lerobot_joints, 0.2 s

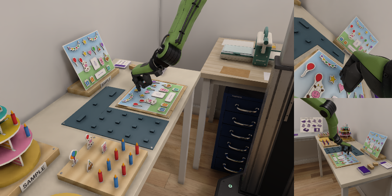R joints -41 49 77 -56 117, 90 -626 28, -15 -14 -98, -5 -99 14, 0, tips 21 44 80, 17 48 125, 6 43 75, -10 40 66. Torso joints 880. Base. Camera 917 -229 522, -79 -35 -51, -40 92 -1
{"j1.pos": -40.8, "j2.pos": 48.6, "j3.pos": 76.6, "j4.pos": -56.4, "j5.pos": 116.7, "grip.pos": 0, "thumb_x.pos": 21.4, "thumb_y.pos": 44.0, "thumb_z.pos": 80.3, "index_x.pos": 17.2, "index_y.pos": 47.8, "index_z.pos": 124.5, "middle_x.pos": 6.2, "middle_y.pos": 43.1, "middle_z.pos": 74.9, "ring_x.pos": -10.1, "ring_y.pos": 40.1, "ring_z.pos": 66.2, "t1.pos": 879.8, "forward.pos": 0.0, "left.pos": 0.0, "turn_left.pos": 0.0}

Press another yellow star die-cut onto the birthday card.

{"j1.pos": -42.0, "j2.pos": 49.4, "j3.pos": 72.8, "j4.pos": -50.6, "j5.pos": 116.3, "grip.pos": 0, "thumb_x.pos": 21.4, "thumb_y.pos": 44.3, "thumb_z.pos": 80.6, "index_x.pos": 17.2, "index_y.pos": 47.6, "index_z.pos": 124.7, "middle_x.pos": 6.1, "middle_y.pos": 43.1, "middle_z.pos": 74.8, "ring_x.pos": -10.0, "ring_y.pos": 39.9, "ring_z.pos": 66.4, "t1.pos": 879.8, "forward.pos": 0.0, "left.pos": 0.0, "turn_left.pos": 0.0}
